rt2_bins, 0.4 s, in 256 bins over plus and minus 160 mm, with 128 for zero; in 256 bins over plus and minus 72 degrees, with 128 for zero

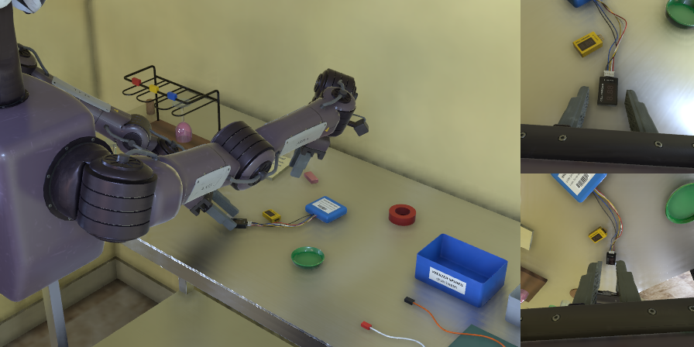R 685 -47 158, -13 35 -93, -71 -68 -16, 22. L 605 70 20, 43 -56 -71, -79 -61 0, 45. Camera -547 -1046 1067, 64 58 -50, 66 -75 -1

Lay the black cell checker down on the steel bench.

0 127 128 129 128 128 128 205 117 141 167 128 128 128 151
